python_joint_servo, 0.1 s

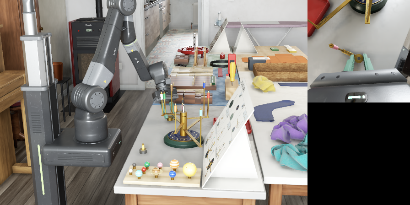R joints -50 34 116 -39 48 -39, 393 158 807, 25 -44 -86, -87 -50 0, 27. Torso joints 354. Camera 566 -1750 1435, -12 95 -28, 99 12 -2
arm.servo_j([-0.877, 0.600, 2.021, -0.677, 0.846, -0.673])
arm.gripper.move(0.027)
torso.move(0.354)

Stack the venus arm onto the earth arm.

arm.servo_j([-0.884, 0.510, 1.989, -0.615, 0.947, -0.762])
arm.gripper.move(0.015)
